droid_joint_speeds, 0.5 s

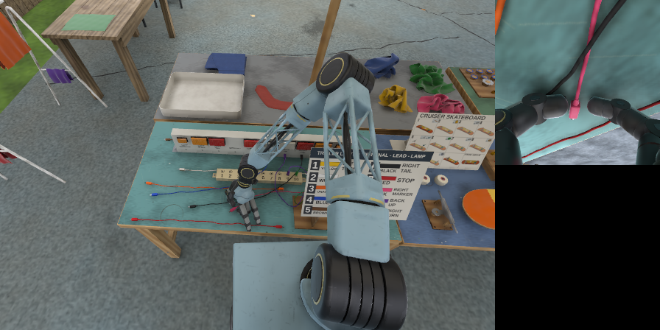R joints 12 76 35 116 -73 21 -142, 458 245 855, -24 24 -94, -77 -63 4, 22, tips 0 -23 157, 30 125 156, 0 22 160, -30 124 157. Torso joints 771. Base. Head -2 57. Camera 10 201 1910, 55 -1 -83, -3 -100 0

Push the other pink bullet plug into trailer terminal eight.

[0.00, 0.00, 0.00, 0.00, 0.00, 0.00, 0.00, 0.93, 0.000, 0.011, -0.003, 0.000, 0.000, 0.000, 0.000, -0.016, 0.000, 0.000, 0.000, 0.000, 0.000, 0.000, 0.000, 0.000, 0.00, 0.00]
